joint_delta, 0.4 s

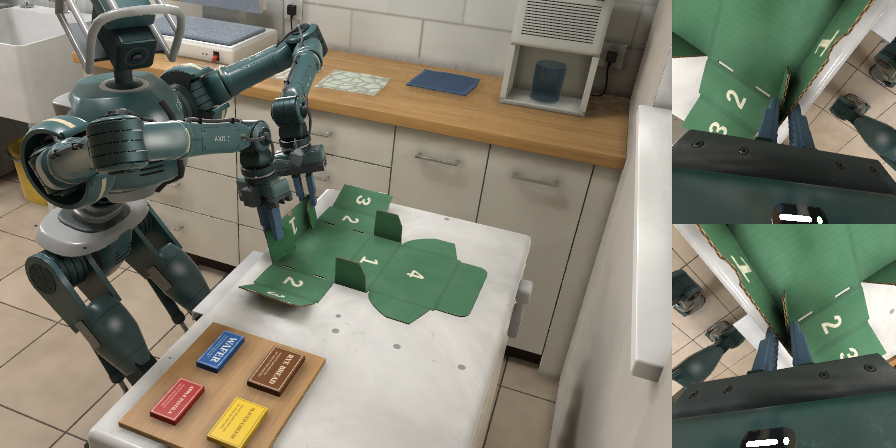R joints 121 25 -111 112 100 -73 11, 425 -63 60, 24 0 -97, 92 -31 23, 17. L joints 122 32 -112 116 98 -72 7, 428 99 60, 25 0 -97, -93 -29 -24, 14. Torso joints 266. Base. Camera 959 -1081 748, -32 81 -50, 92 39 5

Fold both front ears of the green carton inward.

R489499515510492489363491 L491499514512490492367493 B500500500
